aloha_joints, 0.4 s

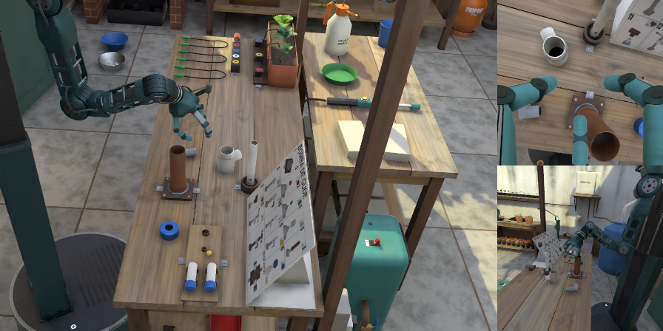R joints 41 -1 121 44 -88 96, 428 -183 209, 40 -24 -89, -69 -72 -11, 63, tips 0 -40 152, 35 20 152, -34 20 153. Torso joints 792. Base. Camera -169 -1426 1253, 41 64 -65, 87 -48 7
[0.710, -0.014, 2.106, 0.770, -1.538, 1.682, 0.42, 0.000, -0.040, 0.152, 0.035, 0.020, 0.152, -0.034, 0.020, 0.153, 0.792, 0.000, 0.000, 0.000]

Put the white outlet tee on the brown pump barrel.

[0.566, 0.310, 1.551, 0.750, -1.614, 1.479, 0.43, 0.000, -0.039, 0.152, 0.035, 0.020, 0.152, -0.034, 0.019, 0.152, 0.792, 0.000, 0.000, 0.000]
